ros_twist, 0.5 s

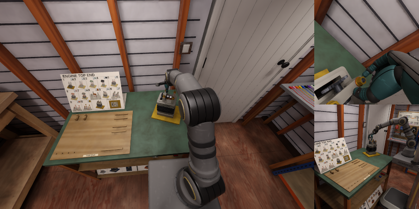R 593 52 223, -1 -1 -100, 100 -5 -1, 15, tips 13 20 104, 13 59 106, 6 36 62. Base. Camera 17 154 745, 65 -4 -76, -6 -100 0

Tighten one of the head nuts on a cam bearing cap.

twist: {linear: {x: 0.002, y: 0.000, z: 0.000}, angular: {x: 0.00, y: 0.00, z: 0.00}}
gripper: {position: 0.003}
thumb: {thumb_x: 0.002, thumb_y: 0.017, thumb_z: 0.000}
index: {index_x: 0.000, index_y: -0.022, index_z: 0.000}
middle: {middle_x: 0.000, middle_y: 0.000, middle_z: 0.000}
cmd_vel: {linear: {x: 0.000, y: 0.000}, angular: {z: 0.000}}
